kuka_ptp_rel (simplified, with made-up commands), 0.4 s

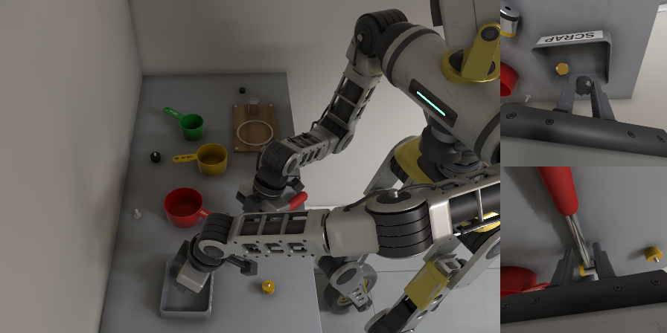R joints 7 8 -21 117 7 -96 10, 422 -120 22, 39 11 -91, -26 97 0, 30. L joints 93 -4 -125 47 -58 46 -9, 603 -45 85, 24 -29 -93, 77 64 0, 24. Torso joints 403. Base. Camera 749 478 991, -33 -59 -73, -88 48 0

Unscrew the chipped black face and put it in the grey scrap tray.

R: PTP_REL {A1 2.59, A2 3.36, A3 6.87, A4 6.41, A5 6.56, A6 -8.42, A7 -2.91}
L: PTP_REL {A1 -8.22, A2 -3.92, A3 0.82, A4 -10.88, A5 -0.27, A6 -0.30, A7 -5.87}
L: GRIP(0.0)
